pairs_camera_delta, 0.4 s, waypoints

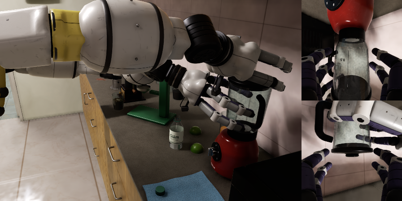R 336 -98 826, 67 13 73, -68 -30 67, 165, tips 30 -96 235, 29 94 235, -29 94 236, -29 -94 235. L 324 29 887, 88 45 -13, 32 -37 87, 147, tips 30 87 235, 29 -85 235, -29 -84 235, -29 85 235. Camera 627, 1 -92 -40

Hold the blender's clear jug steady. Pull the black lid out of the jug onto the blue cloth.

R: position x=+3 y=+0 z=+4 rotation rx=+0.3 ry=+0.7 rz=-0.4 grip=+4 thumb thumb_x=+0 thumb_y=+0 thumb_z=+1 index index_x=+0 index_y=+3 index_z=-1 middle middle_x=+0 middle_y=+3 middle_z=-1 ring ring_x=+0 ring_y=-3 ring_z=-1 | L: position x=+4 y=+1 z=-2 rotation rx=-0.1 ry=+0.3 rz=-0.2 grip=+2 thumb thumb_x=+0 thumb_y=+0 thumb_z=+0 index index_x=+0 index_y=-3 index_z=-1 middle middle_x=+0 middle_y=-3 middle_z=+0 ring ring_x=+0 ring_y=+2 ring_z=-1
